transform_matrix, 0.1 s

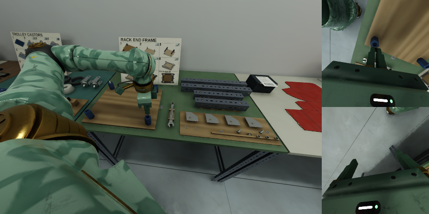R 341 -457 208, 0 -1 -100, 0 100 -1, 110. L 376 315 97, 1 0 -100, 68 73 1, 6. Base. Head 42 46. Camera 179 54 448, 51 47 -72, 67 -74 0
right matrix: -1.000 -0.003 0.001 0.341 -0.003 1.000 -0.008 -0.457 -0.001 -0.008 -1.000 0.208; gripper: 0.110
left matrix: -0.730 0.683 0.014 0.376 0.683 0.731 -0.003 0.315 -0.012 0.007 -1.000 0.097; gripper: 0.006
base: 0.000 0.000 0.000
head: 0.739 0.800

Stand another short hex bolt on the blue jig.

right matrix: -1.000 -0.003 0.001 0.342 -0.003 1.000 -0.007 -0.457 -0.001 -0.007 -1.000 0.207
left matrix: -0.655 0.755 0.013 0.375 0.755 0.655 -0.004 0.315 -0.011 0.007 -1.000 0.095; gripper: 0.000
head: 0.737 0.799
